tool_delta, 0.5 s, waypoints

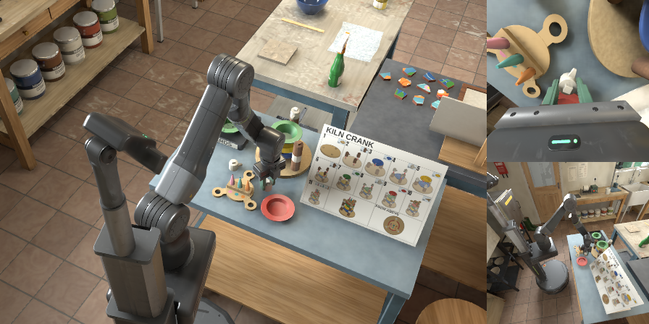R 132 1490 1222, 0 100 0, 82 0 57, 33. Base. Camera 1531, 2 75 66, 100 -3 0

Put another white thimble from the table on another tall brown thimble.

R512587356500500467491 B500500500
